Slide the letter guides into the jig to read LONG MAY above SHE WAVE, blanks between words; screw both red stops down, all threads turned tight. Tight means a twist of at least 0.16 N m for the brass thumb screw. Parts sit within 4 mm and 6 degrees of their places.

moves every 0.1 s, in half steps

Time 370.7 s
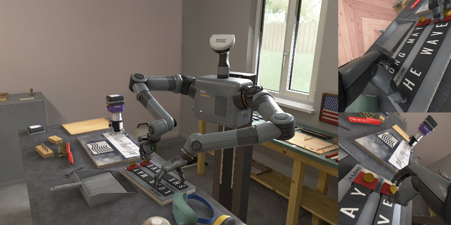C516 R471657591501600500453500588034t517522623i526572625m506572624r487540566e456568642 L500660535498600499599502516096t518509622i529394623m506393624r482393621e610590522

hold
R499502497500500500500 Lm500501501
Lt500499500
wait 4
Lm500501502
hold
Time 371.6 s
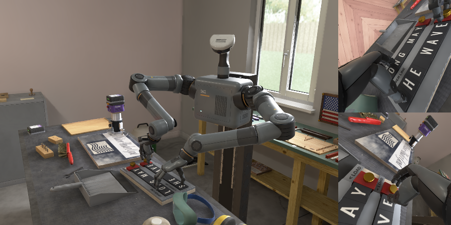C516 R471657591501600500453500588034t517522623i526572625m506572624r487540566e456568641 L500660535498600499599502516096t518509622i529394623m506393624r482393621e610590522

Rt500503500i500497500m500497500
Rt500508500i499491500m500491500
Rt500502500i500499500m500499500
Rt500506499i500497499m500498499r500500499 Lt499499500m500501500
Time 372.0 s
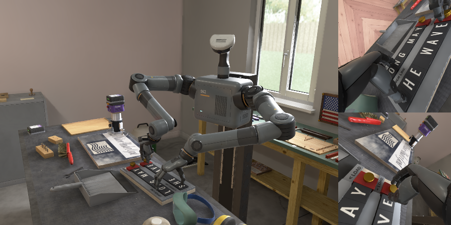C516 R471657591501600500453500588024t517527623i525567625m506567625r487540566e456568641 L500660535497600499599503516096t518509622i529394623m506393625r482393621e610590522

Rt500503500i500495500m500496500r500500501
Ri500496500m500496500r500500501
Rt500497500i500501500m500496500
Rt500503499i500498499m500500499r500500499 Lm500501501
Rt501509498i500496499m500498499r500500497
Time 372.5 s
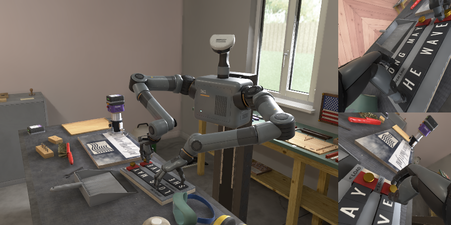C516 R471657591501600500453500588022t517527623i525566625m506564624r487540567e456568642 L500660535498600499599502516096t517509622i529394623m506393624r482393621e610590522

Ri500495499
R497500498500504500500m500497499r500500497
R497500498500522500500i500495499m500496499r500500497
R496502499500544500500r500500497 Lt500499501
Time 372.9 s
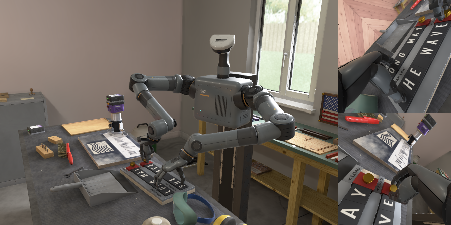C516 R471657591501600500459500591020t517528623i525565625m506564624r487540563e456569641 L500660535498600499599502516096t517509622i529394623m506393625r482393621e610590522

R496502499500574500500t501508498r500500497
R496502499500596500500r500500497e498512503 Lt500499500
R497502501501606498500t502510498i500495499
R497502501501608498500t502511497i500494498m500495498r500501497e491504528
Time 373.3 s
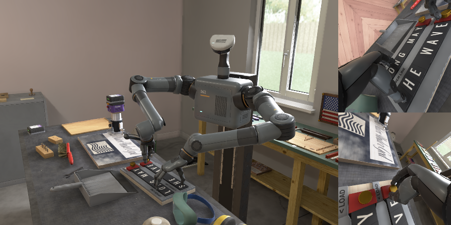C516 R471657591500600500522500598019t516528623i525565625m506564624r487540559e455571643 L500660535498600499599502516096t517509622i529394623m506393625r482393621e610590522

R497502501501610498500t502512497
R497502501500610500500
R499502502498610499500r500501499e485498567
R499502502498610499500 Lt501499501
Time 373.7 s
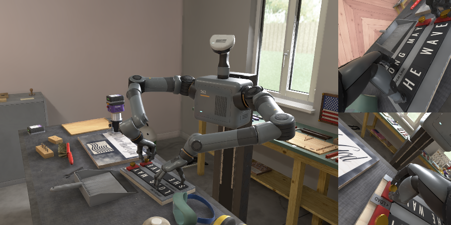C516 R471658591500600500585500552019t516529623i525564624m506564624r487542557e452572653 L500660535498600499599502516096t517509622i529394623m506393625r482393621e610590522

R499502502501610498500e492484581
R500502500501610498500 Lt501499500
R500502500498610499500e503472586
R500502500498608499500
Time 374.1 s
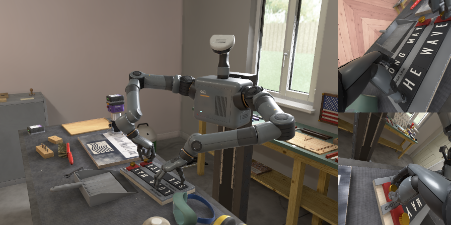C516 R471658591500600500597501474019t516529623i525564624m506564624r487542557e451567670 L500660535498600499599502516096t518509622i529394623m506393625r482393621e610590522

R500502500498602499500
R498502499500594500500e516462556
R500502500500576500500
R501502498498554499500e511468519 Lm500501500
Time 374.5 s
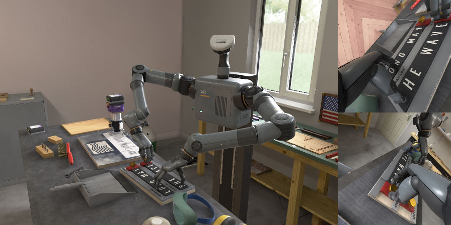C516 R471658591500600501559501419019t517529623i525565624m506564624r487542557e454560682 L500660535498600499599502516096t518509622i529394623m506393625r482393621e610590521

R498502499497542501500
R498502499499538502500
R499502497500536500500e504496515 Lm500501501
R501502498498538499500
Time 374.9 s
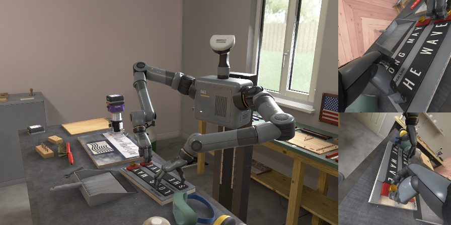C516 R471657591500600501536501407019t517529623i525565624m506564624r487542557e456557685 L500660535498600499599502516096t518509622i529394623m506392624r482393621e610590521

R501502498498546499500t502510498r500501500
R501502498498554499500t502512497
R501502498498560499500
R499502497500568500500
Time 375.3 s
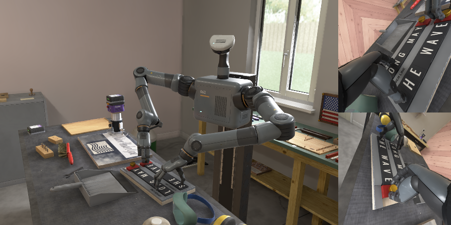C516 R472657591500600500496500400019t516529623i525565624m506564624r486543556e456566692 L500660535498600499599502516096t518509622i529394623m506393624r482393621e610590521

R501502496500586500500e491538492
R501502496500602500500 Lm500501502
R499502494498610499500
R499502494500610500500e479544419
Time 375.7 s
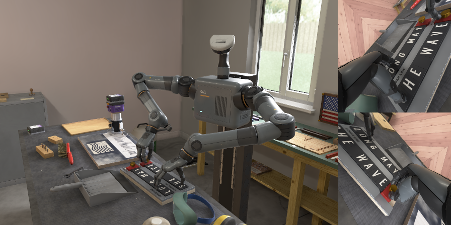C516 R472657591501600500440501420019t516529623i525565624m506564624r486543556e453575686 L500660535498600499599502516096t518508622i529394623m506393625r482393621e610590521

R498502496502610501500 Lt500501501m500501501
R496502495502610501500 Lt500501500
R496502495502610501500e499550403 Lt500499500
R498502496502598501500 Lm500501500
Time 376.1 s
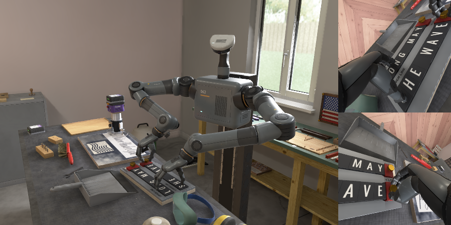C516 R471658591502600499400501498019t516529623i525564624m506564624r486543556e451585667 L500660535498600499599503516096t518509622i529394623m506393625r482393621e610590522

R498502496504574501500
R498502496503546499500
R497502498503522499500e502504482
hold
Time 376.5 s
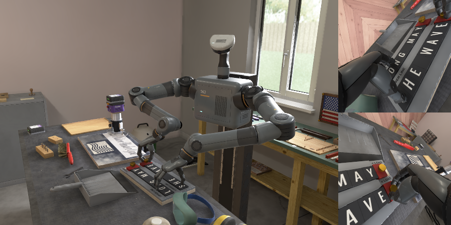C516 R471658590501600499406501535019t516529623i525564624m506564624r486543556e453590659 L500660535498600499599502516096t518509622i529394623m506393624r482393621e610590522

hold
Lt499499500
hold
Lm500502501
hold
Rt502507498i500496499m500497499
R497502498500498500500t500501500i500499500m500499500
R497502498500494500500t500499500i500501500m500501500
R499502497501490498500t500499500i500502500m500502500
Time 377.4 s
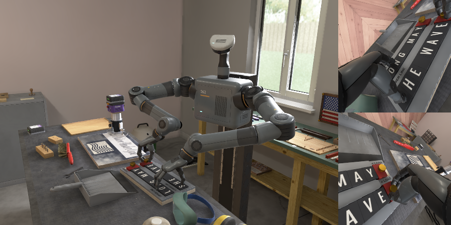C516 R471658590500600499406501534021t516527623i525565624m506564624r486543556e452589659 L500660535498600499599502516096t517509622i529394623m506393624r482393621e610590521

R499502497503484499500t500499500i500502500m500503500
R499502497502472501500t500498500i500503500m500503500
R498502499500452500500t500495500i500505500m500505500r500499503 Lm500502501
R497502501501424498500t501495500r500498506 Lt500499500
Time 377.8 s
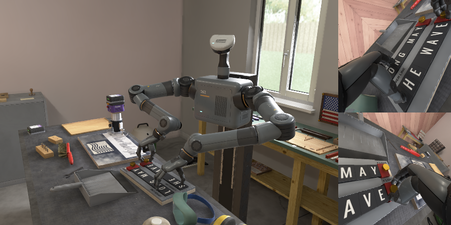C516 R471658590500600500401500512027t516525623i526569624m506569624r486543557e452587663 L500660535498600499599502516096t517509622i529394623m506393624r482393621e610590522

R499502502501402498500m500503500r500497507e496456582
R500502500500394500500r500499506
R500500500498392499500e512446597
R500502500498392499500i500501500r500500502
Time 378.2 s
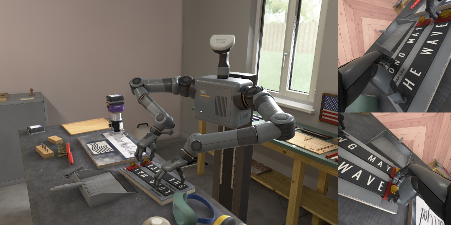C516 R472658590501600501419501441033t517522623i526571624m506571624r487541565e452577681 L500660535498600499599502516096t517509621i529394623m506393624r482393621e610590522

R499500502500392500500
R499502502501390498500r500500501
R496500499499400497500r500500501
R497500498499422497500e505456503
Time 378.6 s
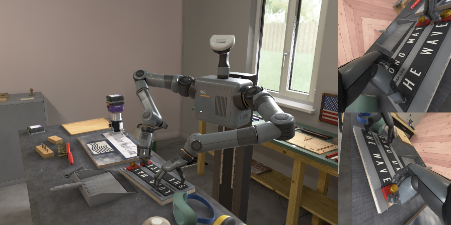C516 R472658591500600501484501401034t517521623i526572624m506571624r487540566e456569693 L500660535498600499599502516096t517508621i529394623m506393624r482393621e610590521

R497500498498440499500
R495500497498446499500 Lm500502502
R497502498501450498500
R497500498500458500500
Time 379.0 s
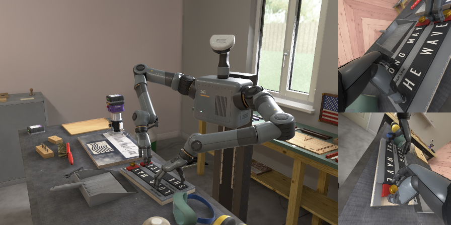C516 R472658591501600500525500403034t517521623i526572624m506571624r487540567e456559687 L500660535498600499599503516096t517508622i529394623m506393625r482393621e610590522

R497500498502464501500 Lt500502501m500502501
R496502499502468501500e499484473 Lt500502500
R498502499503468499500
R500502500501468498500 Lt501500500
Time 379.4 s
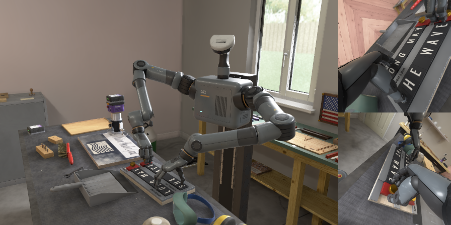C516 R471658591500600500548500412034t517521623i526572624m506571624r487540567e455555681 L500660535497600499599503516096t517509622i529394623m506393625r482393621e610590522

R500500500501466498500
R497502501502450501500 L503514499t500498500m500501500
R498502499502424501500 Lt500498500
R498502496501406498500
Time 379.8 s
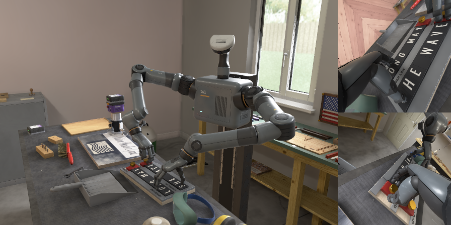C516 R471658592499600500578501437034t517521623i526572624m506571624r487540567e453561678 L500660535498600499599502516096t518509622i529394623m506393624r482393621e610590521

R498500496501396498500
R497500498501392498500e493526416
R497502498500392500500
R498502496502392501500
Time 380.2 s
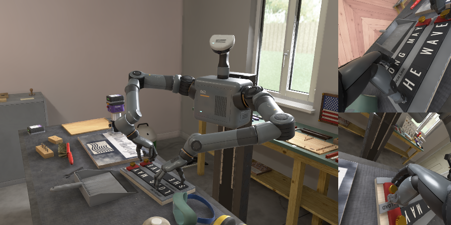C516 R471657591501600499600499510034t517521623i526572624m506572624r487540567e451568662 L500660535498600499599502516096t518509622i529394623m506393624r482393621e610590521

R497504498502392501500e510516420
R495502497501390503500
R495502497501390503500e517498432
R498502496501392503500e518486440
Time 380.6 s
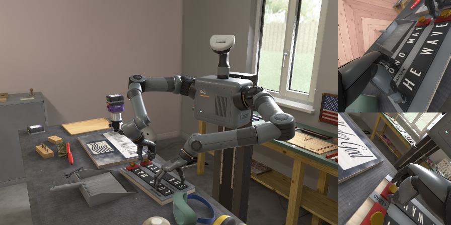C516 R471658591502600499562499578034t517521623i526572624m506572624r487540567e454571647 L500660535498600499599502516096t518509622i529394623m506393624r482393621e610590521

R497500498501392503500
R497500498501392503500e512486472 Lm500502502
R497502498501392503500
R498502496501404503500e506482492
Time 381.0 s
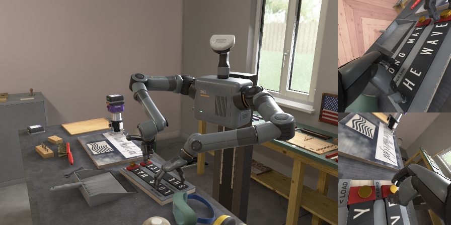C516 R471658591501600500487500599034t517521623i526572624m506572624r487540567e456568640 L500660535498600499599502516096t518509622i529394623m506393625r482393621e610590522

R499502497499430502500
R498500496499456502500
R497502498
R498502499500496500500
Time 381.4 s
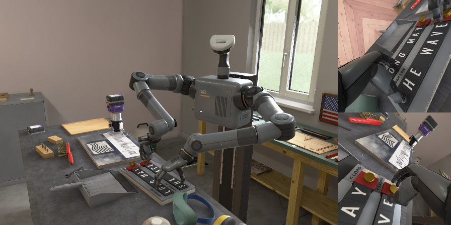C516 R471658591501600500453500588034t517521623i526572624m506572624r487540567e457566640 L500660535497600499599503516096t518509622i529394623m506393625r482393621e610590522

R498502499 Lm500501500
hold
hold
hold
R497502498
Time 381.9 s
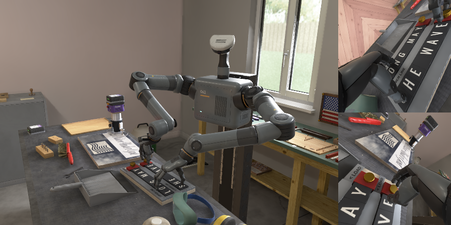C516 R471658591501600500453500588034t517521623i526572624m506572624r487540567e457566640 L500660535498600499599502516096t518509622i529394623m506393624r482393621e610590521

R495502497
hold
R498502499
hold
hold
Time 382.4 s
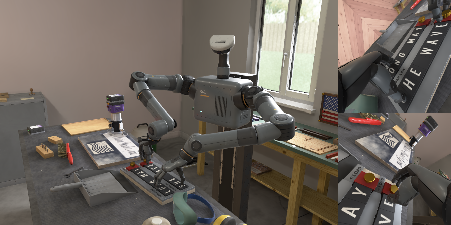C516 R471658591501600500453500588034t517521623i526572624m506572624r487540567e457566640 L500660535498600499599502516096t517509622i529394623m506393624r482393621e610590521

hold
Lt499499500
hold
Lm500502501
hold
Rt500503500i500497500m500497500 Lm500502502
Rt500509500i499492500m500491500
Rt500502500i500500501m500500501
Ri500501500m500500501
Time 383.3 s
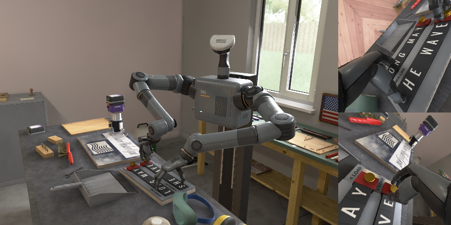C516 R471658590501600500453500588026t517526623i526569625m506568625r487540567e457566640 L500660535497600499599503516096t517508622i529394623m506393625r482393621e610590522

Rt500503500i500496500m500496500 Lt500500501
Rt500504500
Rt500504500 Lt501500500m500501500
Rt500501500i500499500m500498499
Rt501507498i500498499m500496498r500500498
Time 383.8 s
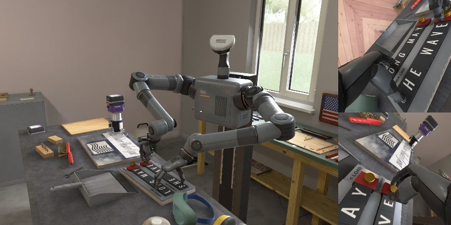C516 R470658591501600500453500588021t517527624i525565625m506565625r487540567e457566640 L500660535498600499599502516096t517509622i529394623m506393624r482393621e610590521

Rt501512497i500495498m500494497r500500497
R498502499500506500500t501512496m500493497r500500497
R498502499500524500500t501509498m500494498r500500497
R497500501500546500500t501508498i500497499r500500497
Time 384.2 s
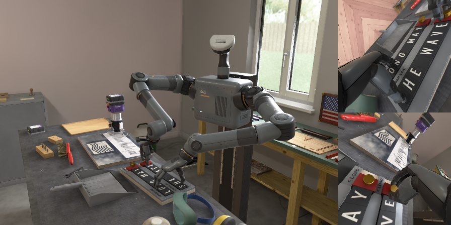C516 R470658591500600500464500593019t517529623i525564624m506564624r487540563e457567640 L500660535498600499599502516096t517509622i529394623m506393624r482393621e610590521

R497500501500574500500r500500497e499510497
R497502501501594498500r500500497
R498502499501604498500t501510498e493510517
R499502502500606500500t501511497i500496499m500494498r500501497 Lm500501501
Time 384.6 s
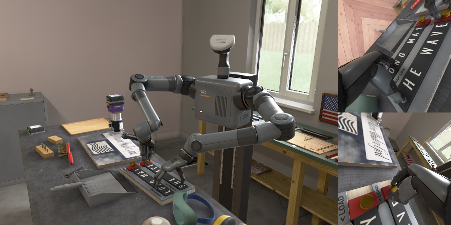C516 R470658591500600500522500597019t517528623i525564624m506564625r487540559e456569641 L500660535498600499599502516096t517509622i529394623m506393624r482393621e610590521

R500500500500604500500t501512497i500495499m500493498e487504537
R500502500498604499500
R500502500498604499500r500501499e486494558 Lt501499500
R498502499499604497500
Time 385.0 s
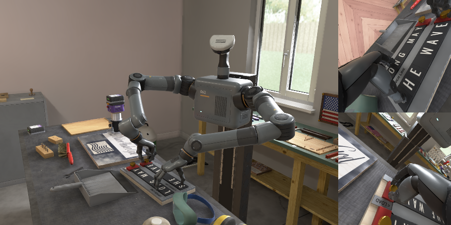C516 R471658591500600500589500545018t517529623i525564624m506564625r487542557e453569652 L500660535498600499599502516096t517509622i529394623m506393624r482393621e610590521

R498502499501604498500r500501499
R498502499500604500500t500511497i500496499e495482580
R498502499500604500500t501512497i500495499
R498502499500604500500e507466577
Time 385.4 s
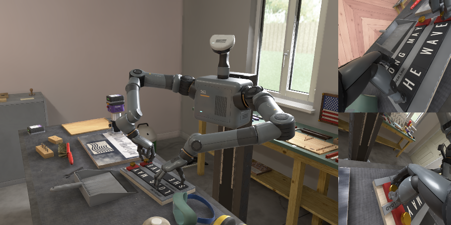C516 R471658591500600500598500479019t517529623i525564624m506564625r486543556e452566668 L500660535498600499599502516096t518509622i529394623m506393624r482393621e610590522

R498502499500604500500m500493497
R498502499500594500500
R498502499498566499500
R498502499497540501500e509476516
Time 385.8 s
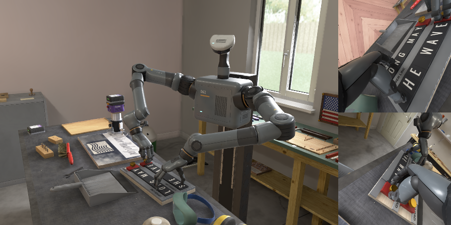C516 R471658591501600500562500422018t517529623i525564624m506564625r486543556e454559680 L500660535498600499599502516096t518508622i529394623m506393624r482393621e610590522

R497502498499530502500
R497502498502528501500t500509498i500496499m500494498
R497502498502528501500t500508498i500497499m500495498
R496502499500528500500
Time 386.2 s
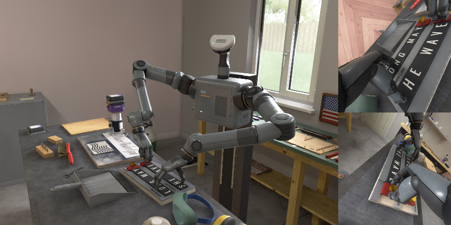C516 R471658591500600501547500411019t517529623i525564624m506564625r486543556e455554680 L500660535498600499599502516096t518508622i529394623m506393624r482393621e610590521

R496502499500530500500t500509498i500496499m500494498
R498502499500532500500e500522529
R498502499500534500500t500510498i500495499
R497502501500536500500t500509498i500497499
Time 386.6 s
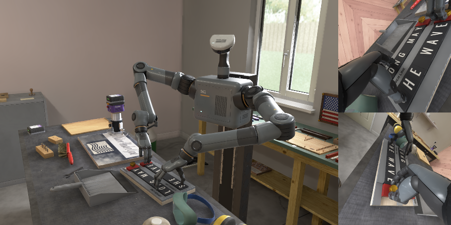C516 R472658591501600501522501402019t516529623i525564624m506564625r486543556e456557686 L500660535498600499599502516096t518509622i529394623m506393624r482393621e610590522

R497502498500536500500t501510498i500496499 Lm500502502
R497504498500536500500t501511497i500495499m500492497
R497504498500544500500 Lm500502501
R497504498500568500500
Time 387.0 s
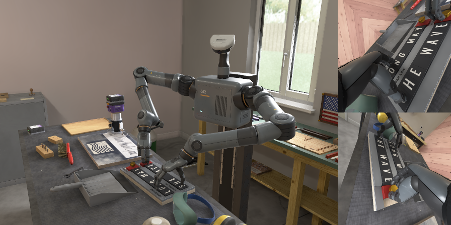C516 R472658591501600501491501400018t517529623i525564625m506564625r486543556e456565691 L500660535497600499599503516096t518508622i529394623m506393625r482393621e610590522

R497504498500590500500i500495498
R497502498499602502500e486544467
R497502498499606502500
R495502497500606500500e480542422
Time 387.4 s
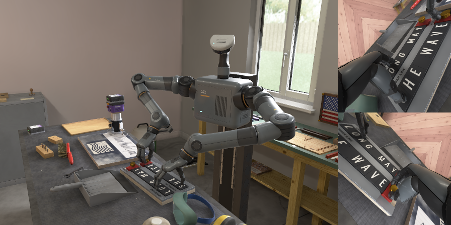C516 R472658591501600500425501433018t517529623i525564624m506564625r486543556e453575686 L500660535498600499599502516096t518508622i529394623m506393625r482393621e610590521

R495502497500604500500
R497502498500604500500e492540401
R497502498502606501500e497532404
R497502498502606501500
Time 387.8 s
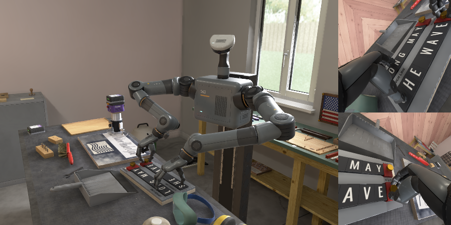C516 R471658590501600499400501495018t517529623i525564624m506564625r486543556e451583666 L500660535498600499599502516096t518509622i529394623m506393625r482393621e610590521

R497502498502598501500e510538427
R497502501503576499500
R498502499501550498500e506504466 Lt500500501
R498502499500526500500t501511498i500497500m500494498
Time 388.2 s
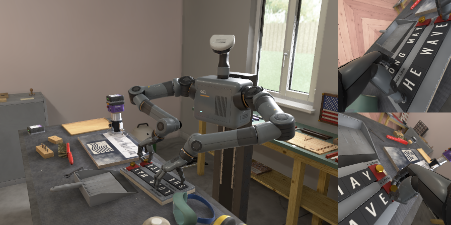C516 R471658590501600500414501552019t516529623i525564624m506564625r486543556e453588655 L500660535498600499599502516096t518509622i529394623m506393625r482393621e610590521

Rt501509498
Rm500494498
Rt502511497i500496499 Lt499499500
Rt502513496m500493497
hold
Ri500495498 Lm500501501
Rt502510498i500496499m500494498
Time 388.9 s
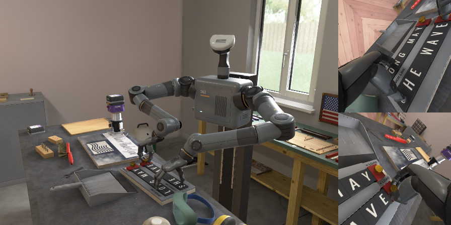C516 R471658590500600500415500553018t516529623i525564624m506564625r486543556e453588654 L500660535498600499599502516096t517508622i529394623m506393625r482393621e610590521

R498502499501498498500t501504499i500498500m500497499 Lm500501500
R498502499501496498500t500499500i500501500m500501500
R498502499500494500500i500501500
R498502499500490500500t500499500i500502500m500502500 Lm500501501
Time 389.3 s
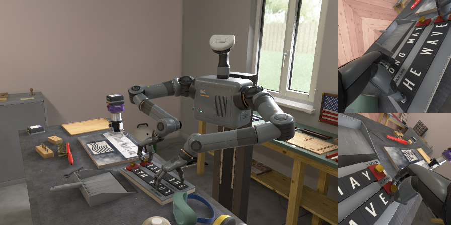C516 R471658590501600500414501550021t516527623i525565625m506565625r486543556e453587655 L500660535498600499599502516096t517508622i529394623m506393624r482393621e610590521

R498502499500478500500t500498500i500503500m500502500
R498502499500464500500t500496500i500505500m500505500r500500501
R498500499500440500500t500494500i501506500m500506500r500499505
R500500500500414500500t500496500r500497506e490460558
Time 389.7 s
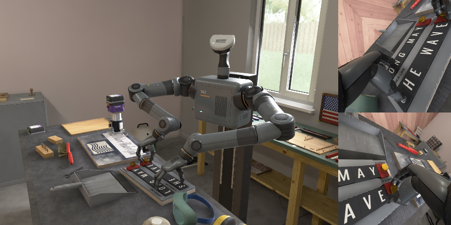C516 R471658590501600500401501516032t516522623i526571625m506571625r487542559e452585659 L500660535498600499599502516096t517508622i529394623m506393624r482393621e610590522

R500500500500400500500r500498507
R500502500500396500500r500499505
R500502500500396500500r500500504e505458594
R500500500498396499500 Lt501500500
